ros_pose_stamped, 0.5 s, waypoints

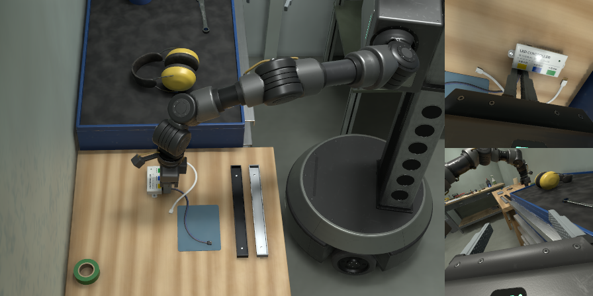R 432 -71 130, 18 98 -7, 98 -19 -4, 110. L 630 585 14, 8 2 -100, 19 -98 0, 9. Camera 382 1719 1634, 6 -62 -78, -99 -13 3
right_pose: {position: {x: 0.4324, y: -0.0712, z: 0.1301}, orientation: {x: -0.571, y: -0.457, z: -0.517, w: 0.445}}
right_gripper: {position: 0.1100}
left_pose: {position: {x: 0.6300, y: 0.5852, z: 0.0139}, orientation: {x: -0.995, y: -0.094, z: -0.039, w: 0.004}}
left_gripper: {position: 0.0089}

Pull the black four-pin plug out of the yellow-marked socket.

right_pose: {position: {x: 0.4324, y: -0.0710, z: 0.1301}, orientation: {x: -0.571, y: -0.458, z: -0.517, w: 0.445}}
left_pose: {position: {x: 0.6196, y: 0.5831, z: 0.0145}, orientation: {x: -0.995, y: -0.095, z: -0.040, w: 0.005}}
left_gripper: {position: 0.0001}
